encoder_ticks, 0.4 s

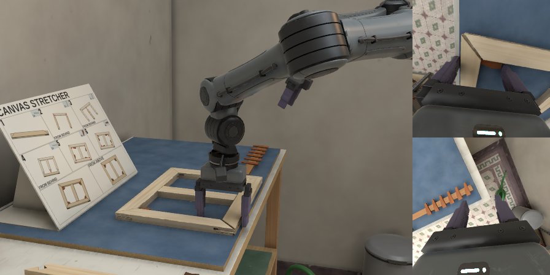R joints 103 43 -107 105 -65 -14 -35, 577 -210 181, 42 3 -90, 8 -100 0, 60. L joints 87 76 -110 103 -67 -6 46, 388 463 26, 0 0 -100, 94 34 0, 94. Torso joints 459. Base. Camera -166 1288 460, 57 -78 -24, -81 -59 1
3220,2534,825,3238,1305,1889,1653,60,3033,2914,795,3224,1282,1978,2569,94,459,0,0,2048

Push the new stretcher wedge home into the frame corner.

3220,2534,825,3238,1305,1889,1653,60,3032,2917,796,3222,1281,1981,2564,94,459,0,0,2048
